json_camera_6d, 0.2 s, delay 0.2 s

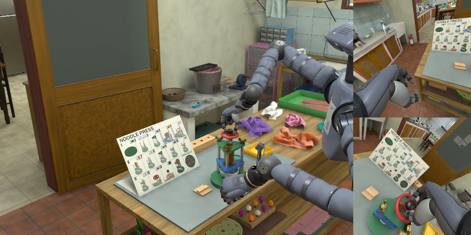R 242 58 1714, 4 92 38, -79 -21 58, 17, tips 15 24 124, 15 70 126, 7 42 72, -10 40 64, -21 38 58. L 192 273 1301, 7 68 73, 100 0 -10, 15, tips 15 -26 124, 15 -68 125, 7 -43 74, -10 -40 66, -22 -39 59. Base. Camera 978, -3 -93 -37
{"right": {"position": [0.242, 0.058, 1.714], "rotation": [-0.610, 0.321, -0.724, -0.792, -0.206, 0.575], "gripper": 0.017, "thumb": [0.015, 0.024, 0.124], "index": [0.015, 0.070, 0.126], "middle": [0.007, 0.042, 0.072], "ring": [-0.010, 0.040, 0.064], "little": [-0.021, 0.038, 0.058]}, "left": {"position": [0.192, 0.273, 1.301], "rotation": [0.066, -0.731, 0.679, 0.995, 0.001, -0.095], "gripper": 0.015, "thumb": [0.015, -0.026, 0.124], "index": [0.015, -0.068, 0.125], "middle": [0.007, -0.043, 0.074], "ring": [-0.010, -0.040, 0.066], "little": [-0.022, -0.039, 0.059]}, "base": [0.000, 0.000, 0.000]}

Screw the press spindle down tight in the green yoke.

{"right": {"position": [0.242, 0.058, 1.714], "rotation": [0.124, 0.371, -0.920, -0.992, 0.077, -0.103], "gripper": 0.018, "thumb": [0.015, 0.024, 0.124], "index": [0.015, 0.070, 0.126], "middle": [0.007, 0.043, 0.074], "ring": [-0.010, 0.040, 0.066], "little": [-0.021, 0.039, 0.059]}, "left": {"position": [0.192, 0.273, 1.301], "rotation": [0.066, -0.730, 0.680, 0.995, 0.001, -0.095], "gripper": 0.015, "thumb": [0.015, -0.026, 0.124], "index": [0.015, -0.068, 0.125], "middle": [0.007, -0.044, 0.074], "ring": [-0.010, -0.040, 0.066], "little": [-0.021, -0.039, 0.059]}, "base": [0.000, 0.000, 0.000]}
